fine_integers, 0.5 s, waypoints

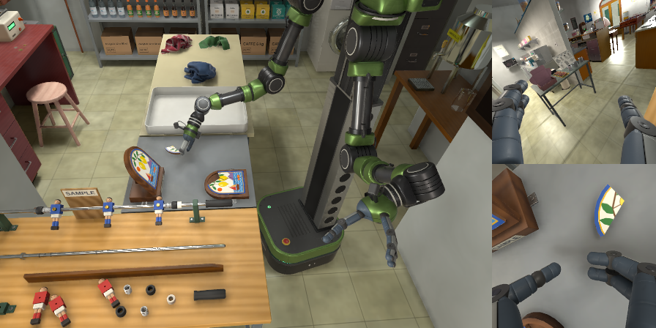R 648 -120 54, 37 6 -93, -48 -84 -25, 33, tips 0 -26 129, 12 25 130, -12 25 131. L 387 738 458, 79 58 -18, 47 -77 -42, 126, tips 0 75 145, 12 -74 147, -12 -74 147. Base. Camera 769 1010 1082, -26 -67 -70, -95 32 4
64816,-12013,5410,-28164,8087,-5229,3345,0,-2567,12942,1152,2495,13045,-1152,2482,13056,38708,73765,45782,-19981,-1910,-14424,12610,0,7518,14543,1152,-7410,14652,-1151,-7410,14652,0,0,0

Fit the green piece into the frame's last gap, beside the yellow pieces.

68682,-19676,2657,-27004,15796,-368,3328,0,-2608,12974,1152,2489,13054,-1151,2477,13065,38735,73787,45757,-19981,-1916,-14423,12610,0,7519,14542,1151,-7410,14652,-1152,-7410,14652,-6,-6,-1
